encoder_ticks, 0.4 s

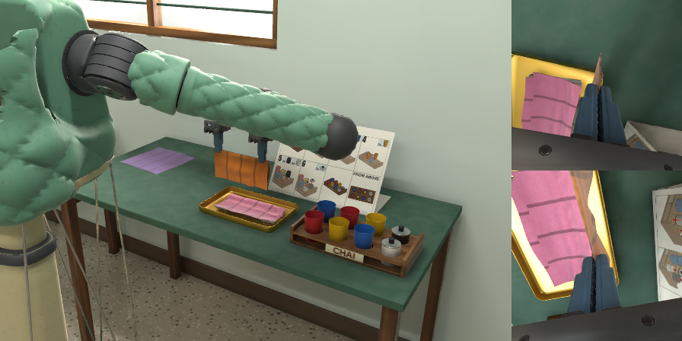R joints 54 60 -69 114 69 -87 -35, 672 -328 953, 0 1 -100, 100 -7 0, 2. L joints 79 15 -98 97 77 -80 -10, 686 -143 955, 0 0 -100, 100 -8 0, 2. Torso joints 823. Base. Camera -855 -1087 1626, 82 42 -39, 46 -89 1
2659,2728,1268,3344,2838,1059,1654,2,2942,2216,928,3154,2924,1135,1935,2,823,0,0,2048

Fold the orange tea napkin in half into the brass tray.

2642,2795,1274,3338,2853,1093,1597,4,2928,2139,936,3102,2917,1125,1958,4,823,0,0,2048
